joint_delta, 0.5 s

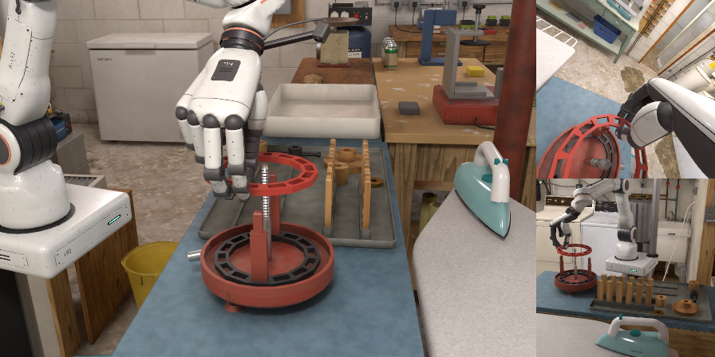R joints 2 16 85 -65 96 66, 629 -143 227, 1 3 -100, 0 -100 -3, 17, tips 21 45 177, 34 83 178, 9 83 177, -14 61 79, -31 60 72. Torso joints 510. Base. Camera 941 -816 538, -34 86 -38, 93 36 -2

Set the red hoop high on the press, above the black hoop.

R501501516512479519485t504533488i497486495m499486493r500500500l501500500 B500500500
